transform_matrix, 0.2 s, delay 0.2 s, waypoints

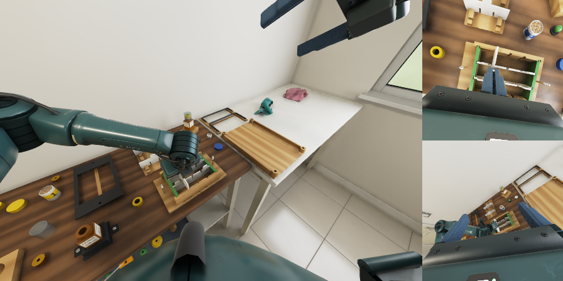R 402 -177 479, 69 50 -52, 32 -86 -40, 110. L 434 72 88, 38 22 -90, 51 -86 0, 3. Base. Camera 113 -9 500, 75 -8 -66, -11 -99 0
right matrix: 0.643 0.322 0.695 0.402 -0.108 -0.860 0.498 -0.177 0.758 -0.395 -0.519 0.479; gripper: 0.110
left matrix: 0.777 0.505 0.376 0.434 0.454 -0.863 0.223 0.072 0.437 -0.002 -0.900 0.088; gripper: 0.003
base: 0.000 0.000 0.000

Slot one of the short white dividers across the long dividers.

right matrix: 0.643 0.322 0.695 0.402 -0.107 -0.860 0.498 -0.177 0.758 -0.395 -0.519 0.479
left matrix: 0.777 0.505 0.376 0.434 0.453 -0.863 0.222 0.072 0.437 -0.002 -0.900 0.060; gripper: 0.000
